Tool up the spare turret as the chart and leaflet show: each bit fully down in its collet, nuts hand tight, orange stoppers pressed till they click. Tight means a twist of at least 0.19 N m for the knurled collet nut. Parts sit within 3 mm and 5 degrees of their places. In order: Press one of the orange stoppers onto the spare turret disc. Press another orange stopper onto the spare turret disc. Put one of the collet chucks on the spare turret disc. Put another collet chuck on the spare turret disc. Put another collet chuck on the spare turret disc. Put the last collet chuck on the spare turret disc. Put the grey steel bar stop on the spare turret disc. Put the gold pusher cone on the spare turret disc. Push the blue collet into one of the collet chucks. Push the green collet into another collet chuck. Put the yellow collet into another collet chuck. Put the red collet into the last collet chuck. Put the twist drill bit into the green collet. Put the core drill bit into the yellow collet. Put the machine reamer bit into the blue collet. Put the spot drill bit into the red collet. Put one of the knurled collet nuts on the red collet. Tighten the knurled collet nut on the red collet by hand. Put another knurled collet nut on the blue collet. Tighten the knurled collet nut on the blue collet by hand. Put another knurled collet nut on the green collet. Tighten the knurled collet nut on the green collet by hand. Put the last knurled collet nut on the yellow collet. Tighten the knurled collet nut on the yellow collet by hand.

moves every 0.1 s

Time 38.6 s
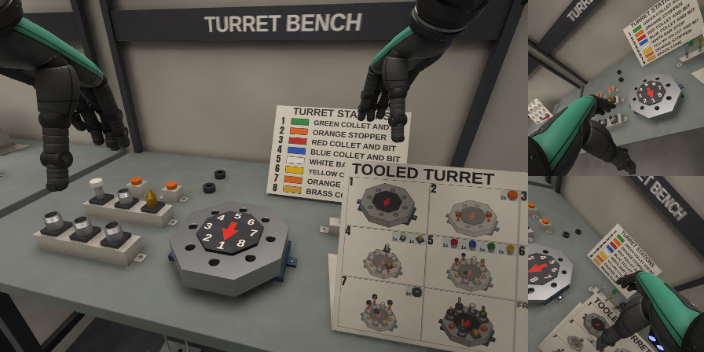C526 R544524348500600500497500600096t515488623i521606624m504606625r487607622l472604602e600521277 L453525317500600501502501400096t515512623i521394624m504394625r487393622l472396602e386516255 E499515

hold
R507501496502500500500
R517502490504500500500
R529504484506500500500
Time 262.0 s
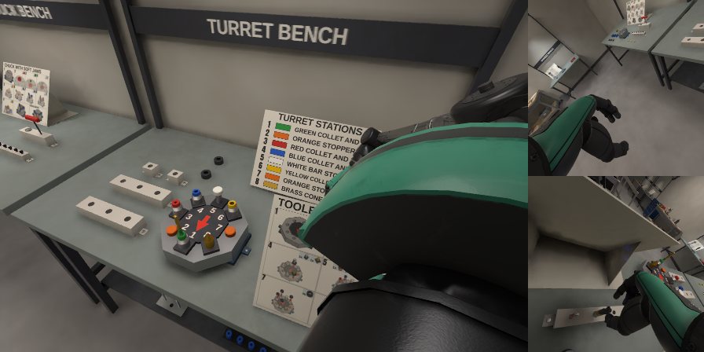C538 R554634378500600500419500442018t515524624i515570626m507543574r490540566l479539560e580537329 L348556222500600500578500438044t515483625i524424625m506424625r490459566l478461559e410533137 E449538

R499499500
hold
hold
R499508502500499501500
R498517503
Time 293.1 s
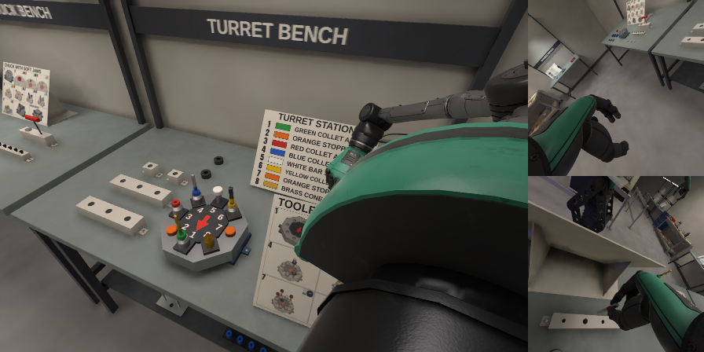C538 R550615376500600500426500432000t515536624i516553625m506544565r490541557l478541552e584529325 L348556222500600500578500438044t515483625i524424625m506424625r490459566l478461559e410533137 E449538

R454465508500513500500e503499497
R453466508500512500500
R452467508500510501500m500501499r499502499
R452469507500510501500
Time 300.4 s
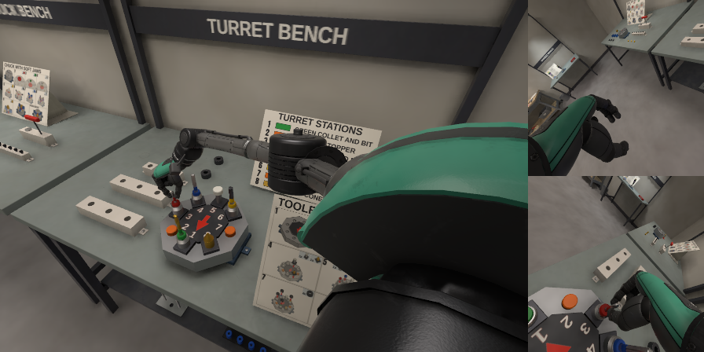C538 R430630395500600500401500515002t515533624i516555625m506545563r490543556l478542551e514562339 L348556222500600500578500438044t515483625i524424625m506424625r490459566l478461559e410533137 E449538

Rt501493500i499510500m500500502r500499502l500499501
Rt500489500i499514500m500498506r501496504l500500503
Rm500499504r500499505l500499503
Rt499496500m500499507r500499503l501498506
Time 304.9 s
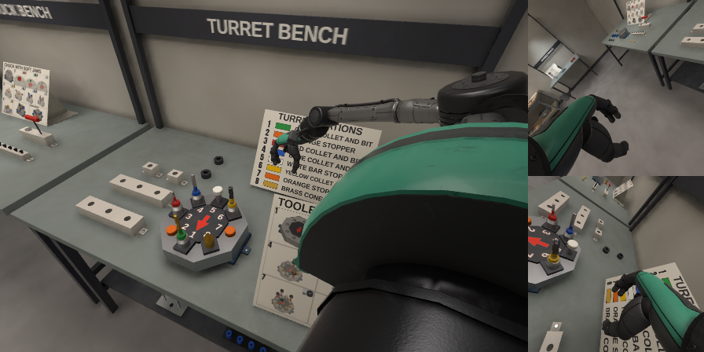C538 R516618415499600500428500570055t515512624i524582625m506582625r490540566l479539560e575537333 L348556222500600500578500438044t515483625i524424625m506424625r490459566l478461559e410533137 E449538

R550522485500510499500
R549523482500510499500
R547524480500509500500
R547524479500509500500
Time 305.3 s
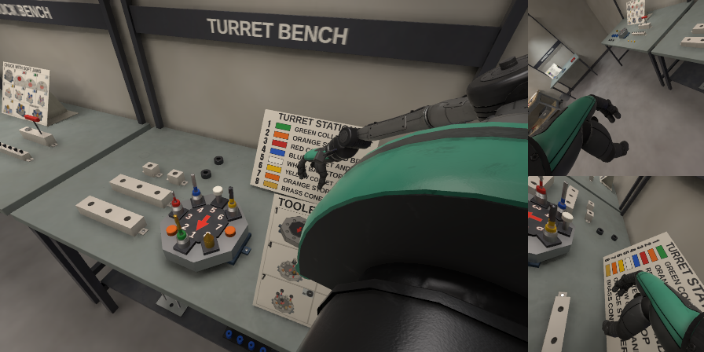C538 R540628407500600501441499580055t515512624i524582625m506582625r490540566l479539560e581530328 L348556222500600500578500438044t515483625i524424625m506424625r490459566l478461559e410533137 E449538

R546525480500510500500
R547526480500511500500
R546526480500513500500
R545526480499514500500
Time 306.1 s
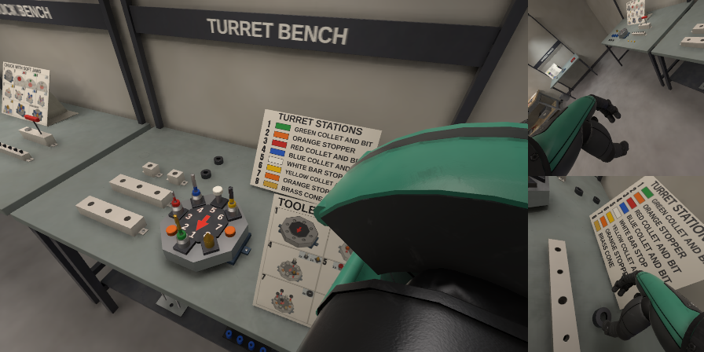C538 R571648393500600500463500593055t515512624i524582625m506582625r490540566l479539560e592537316 L348556222500600500578500438044t515483625i524424625m506424625r490459566l478461559e410533137 E449538

R514519493500501500500e507523486
R506511497
hold
hold
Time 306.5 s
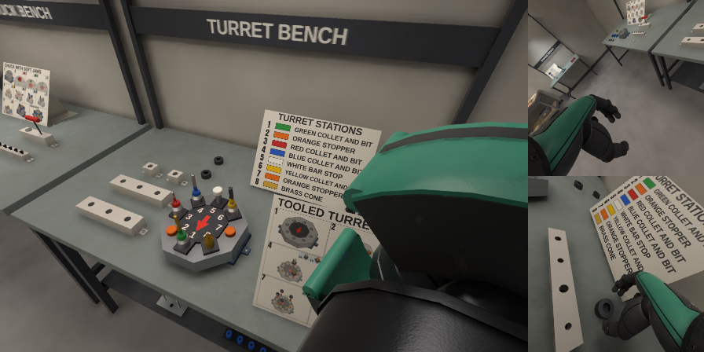C538 R575653391500600500464500593055t515512624i524582625m506582625r490540566l479539560e594544312 L348556222500600500578500438044t515483625i524424625m506424625r490459566l478461559e410533137 E449538

hold
hold
hold
hold
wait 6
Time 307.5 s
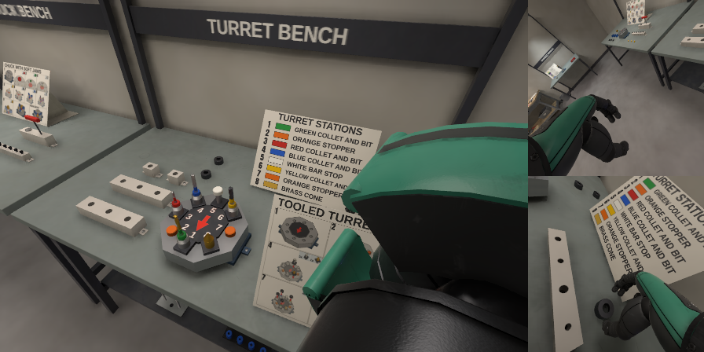C538 R575653391500600500464500593055t515512624i524582625m506582625r490540566l479539560e594544312 L348556222500600500578500438044t515483625i524424625m506424625r490459566l478461559e410533137 E449538

Re502503496
hold
R500500499e504508491
Re504510491
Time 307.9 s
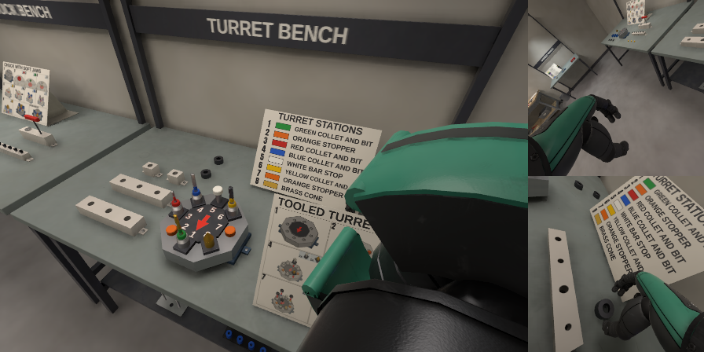C538 R575653391500600500464500593055t515512624i524582625m506582625r490540566l479539560e595546310 L348556222500600500578500438044t515483625i524424625m506424625r490459566l478461559e410533137 E449538

R501500500e504512489
R502504502e504529479
R502511503500500501500e500548470
R500517501e493553474
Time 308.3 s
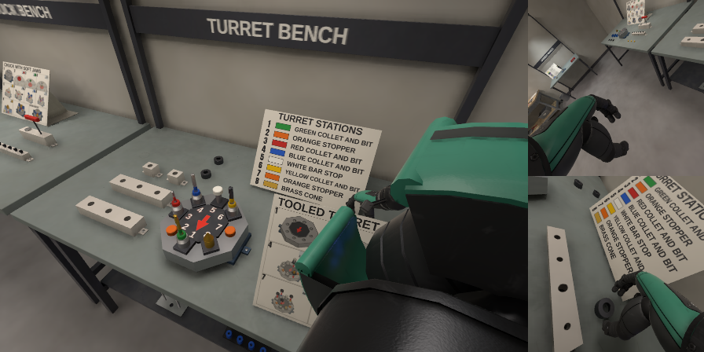C538 R576654392499600500464499593055t515512624i524582625m506582625r490540566l479539560e596558302 L348556222500600500578500438044t515483625i524424625m506424625r490459566l478461559e410533137 E449538

R499519500e489540485
R499517501e488529492
R500514501e489523494
R500512500e490519495
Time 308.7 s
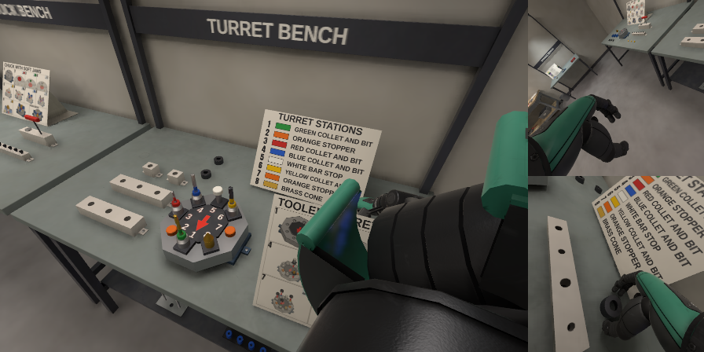C538 R575662392499600500464499593055t515512624i524582625m506582625r490540566l479539560e591572298 L348556222500600500578500438044t515483625i524424625m506424625r490459566l478461559e410533137 E449538

R500507500
hold
hold
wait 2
Rt500504500i500496500m500496500
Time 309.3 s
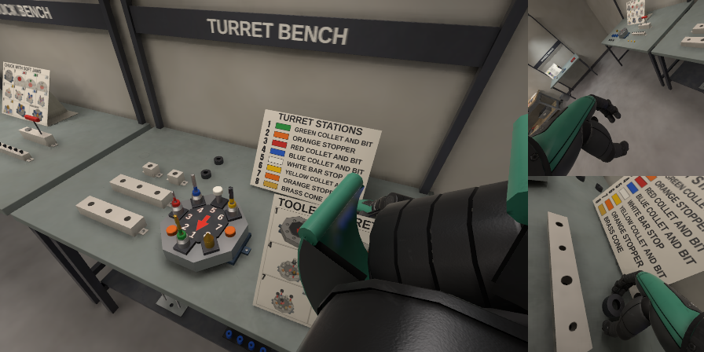C538 R575664392499600501464499593055t515512624i524582625m506582625r490540566l479539560e590575297 L348556222500600500578500438044t515483625i524424625m506424625r490459566l478461559e410533137 E449538

Rt500505500i500495500m500495500
Rt500505500i500495500m500495500
Rt500504500i500495500m500495500
Rt500504500i500495500m500495500
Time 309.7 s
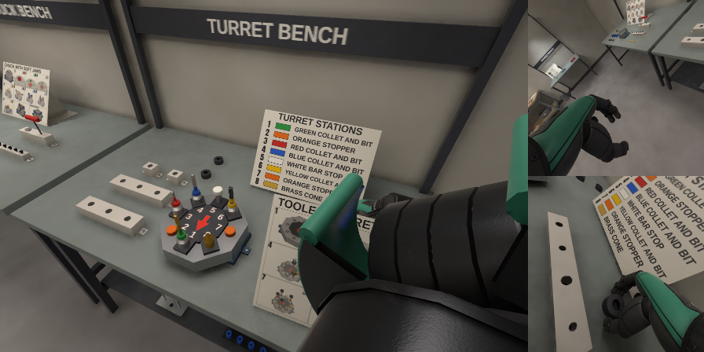C538 R575664392499600501464499593043t515518624i524575625m506576625r490540566l479539560e590575297 L348556222500600500578500438044t515483625i524424625m506424625r490459566l478461559e410533137 E449538

Rt500504500i500495500m500495500
Rt500504500i500495500m500495500
Rt500504500i500495500m500500499
Rt499500500i499499500m500499500
Rt500508499i499497499m500496499r500500499l500500499
Rt501515497i499493498m500492498r500500497l500500497
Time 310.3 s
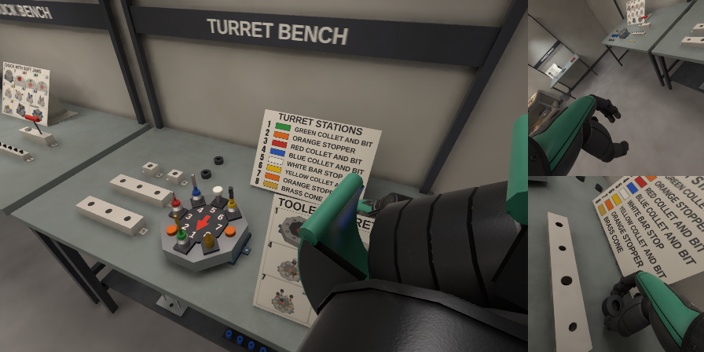C538 R575664392499600501464499593036t515521625i524571625m506572625r490540565l479539559e590575297 L348556222500600500578500438044t515483625i524424625m506424625r490459566l478461559e410533137 E449538

Rt501514497
R500496500t501514497i499493499m500492498r500500497
R499485500500498501500r500500497l501501498
R498471500500496500500i499493499l501501498
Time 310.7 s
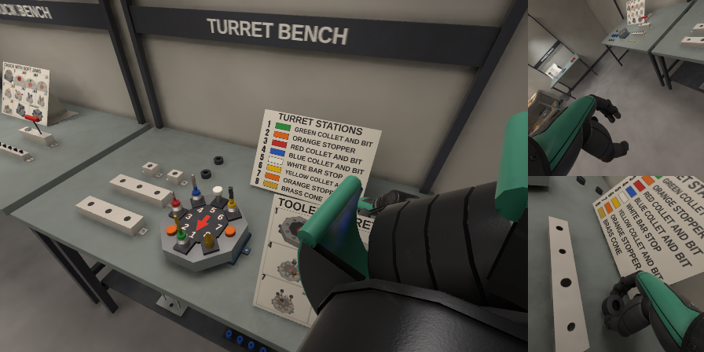C538 R575660392499600501462499593035t515521624i524570626m507572625r490540561l479540556e591573296 L348556222500600500578500438044t515483625i524424625m506424625r490459566l478461559e410533137 E449538

R496459499500493500500t501514497r500500497l501501498
R492453498500490500500t501516496i499492498m499492497r500500497l500500498
R489454497500487500500t501518496i499491498m499491497l500500498
R487457497500484500500t501519496i499490498m499490497r500501497l500500498
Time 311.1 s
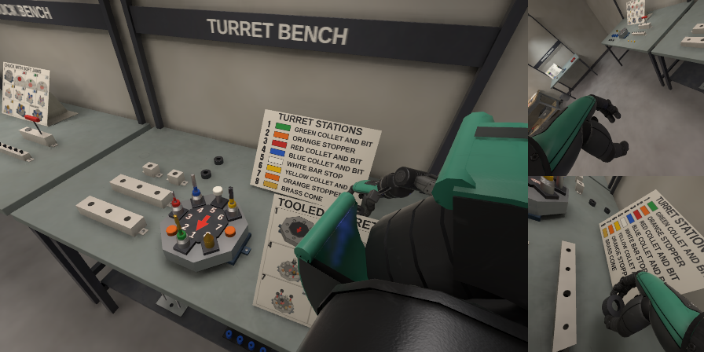C538 R572644392499600501451499587034t515522624i524570625m506571625r490540559l479540554e597565294 L348556222500600500578500438044t515483625i524424625m506424625r490459566l478461559e410533137 E449538

R484457497499482501500l500501498
R481457496499482501500e503492500
R478462495500482500500r499501499l500501499
R477471495500482500500
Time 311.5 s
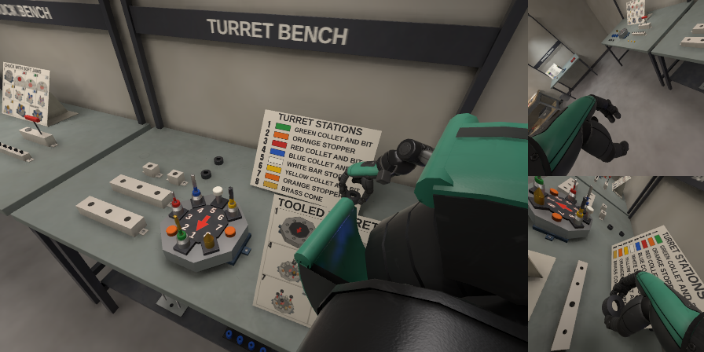C538 R563625389499600501428499569034t515521624i524570626m506571625r490541557l478542552e598561293 L348556222500600500578500438044t515483625i524424625m506424625r490459566l478461559e410533137 E449538

R473480494499481500500
R470487494499482501500t502519495r500502499l500500499
R470495493500483501500
R474502494500485500500
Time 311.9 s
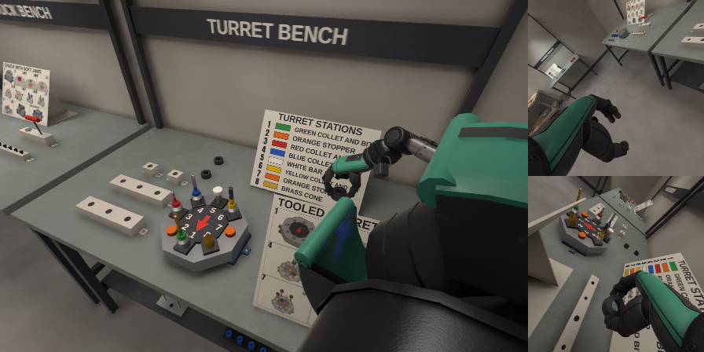C538 R552621386499600501413499549034t515522624i524570626m506571625r490543556l478542551e598559297 L348556222500600500578500438044t515483625i524424625m506424625r490459566l478461559e410533137 E449538

R480505495499489500500
R486504497500493500500
R494502498500496501500
hold
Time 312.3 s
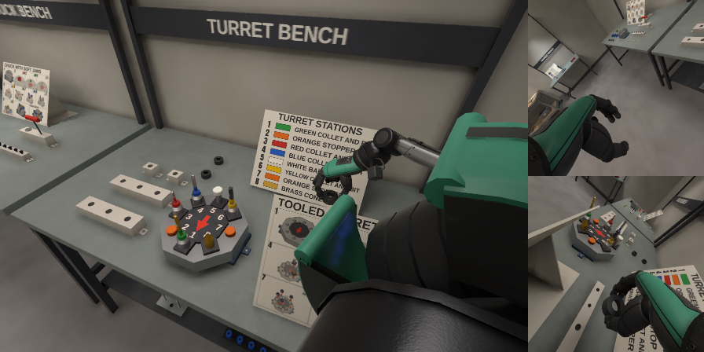C538 R547623385499600500409499540034t515522624i524570626m506571625r490543556l478542551e596560300 L348556222500600500578500438044t515483625i524424625m506424625r490459566l478461559e410533137 E449538

hold
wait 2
B501500500
B505501500
B511503500
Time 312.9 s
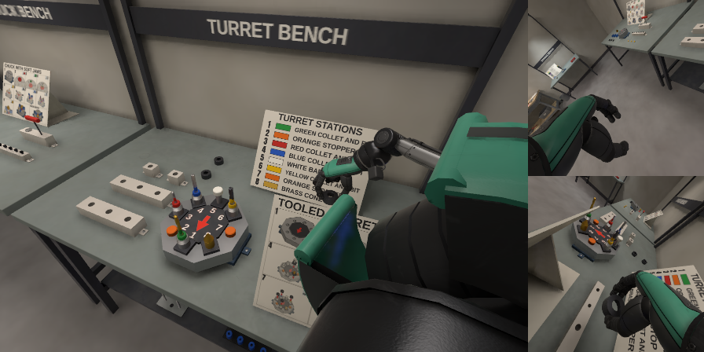C538 R547623385498600500409498540034t515522624i524570626m506571625r490543556l478542551e596560301 L348556222500600500578500438044t515483625i524424625m506424625r490459566l478461559e409533137 E449538

B519505500
B526507500
B532508500
B537510500
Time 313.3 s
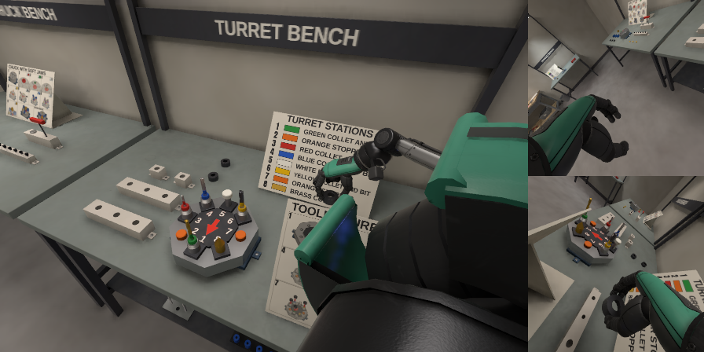C538 R547623385498600500409498541034t515522624i524570626m506571625r490543556l478542551e596560301 L348556222500600500578500438044t515483625i524424625m506424625r490459566l478461559e409533137 E449538

B541511499
B544512499
B545512500
B546512500
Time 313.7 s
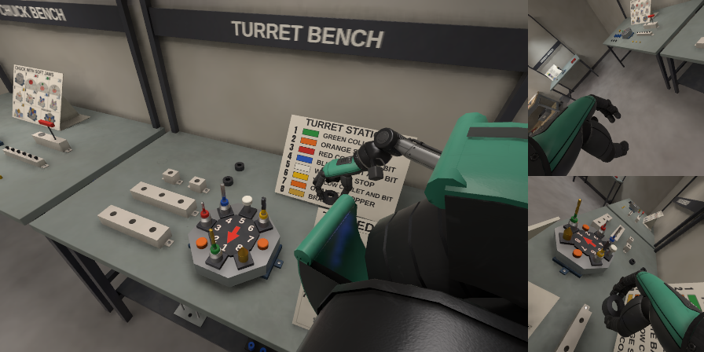C538 R547623385498600500409498541034t515522624i524570626m506571625r490543556l478542551e596560300 L348556222500600500578500438044t515483625i524424625m506424625r490459566l478461559e410533137 E449538

R499499500 B545511500
B543511500
B539510500
B535509499
